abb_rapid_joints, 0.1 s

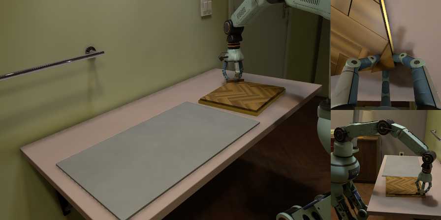R joints 2 63 53 4 63 14, 620 -13 36, -11 5 -99, 94 -31 -12, 34, tips 0 -24 146, 22 12 146, -22 12 146. Torso joints 268. Base. Camera -490 783 478, 86 -32 -40, -38 -92 -9
MoveAbsJ [2.3,63.0,52.5,3.6,62.6,14.3], vmax, fine, tool0;
g_MoveTo 33.9;
Set_thumb [0.0,-24.1,146.4];
Set_index [22.1,12.3,146.2];
Set_middle [-22.4,12.0,146.1];
Set_torso [268.0];
Set_base [0.0,0.0,0.0];

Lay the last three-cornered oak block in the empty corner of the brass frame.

MoveAbsJ [2.7,68.0,42.5,4.6,71.7,13.9], vmax, fine, tool0;
g_MoveTo 19.2;
Set_thumb [0.0,-13.8,142.6];
Set_index [12.2,4.7,142.0];
Set_middle [-12.1,3.6,141.1];
